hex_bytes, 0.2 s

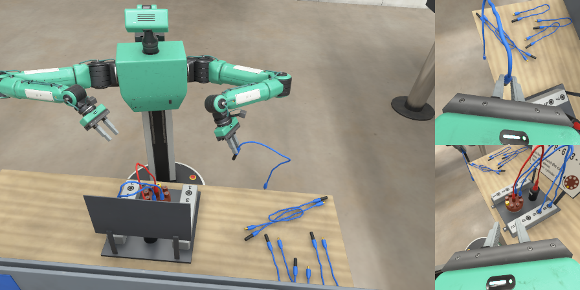R -390 905 1069, 67 68 -31, -43 0 -90, 34. L 115 937 1041, 43 86 -29, -52 -3 -85, 15. Base. Camera 1219, 3 66 75, 100 -4 0

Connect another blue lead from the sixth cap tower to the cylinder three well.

7FD7FE7FA800800800B0492774E629720961AFFFF9800800800
